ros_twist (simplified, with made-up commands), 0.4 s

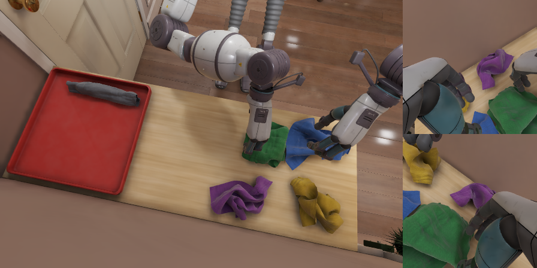R 742 -17 57, -1 0 -100, 100 1 -1, 50, tips 21 23 153, 30 93 155, 6 93 155. L 749 147 163, -5 -17 -98, -98 22 1, 41, tips 21 -27 153, 30 -89 154, 6 -89 154. Base. Camera 980 -177 765, -29 -1 -96, -14 99 3

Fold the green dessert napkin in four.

right_twist: {linear: {x: -0.001, y: 0.005, z: -0.046}, angular: {x: 0.00, y: 0.00, z: 0.00}}
right_gripper: {position: 0.050}
right_thumb: {thumb_x: 0.000, thumb_y: 0.000, thumb_z: 0.000}
right_index: {index_x: 0.000, index_y: 0.000, index_z: 0.000}
right_middle: {middle_x: 0.000, middle_y: 0.000, middle_z: 0.000}
left_twist: {linear: {x: 0.000, y: 0.000, z: 0.000}, angular: {x: 0.00, y: 0.00, z: 0.00}}
left_gripper: {position: 0.042}
left_thumb: {thumb_x: 0.000, thumb_y: 0.000, thumb_z: 0.000}
left_index: {index_x: 0.000, index_y: 0.000, index_z: 0.000}
left_middle: {middle_x: 0.000, middle_y: 0.000, middle_z: 0.000}
cmd_vel: {linear: {x: 0.000, y: 0.000}, angular: {z: 0.000}}
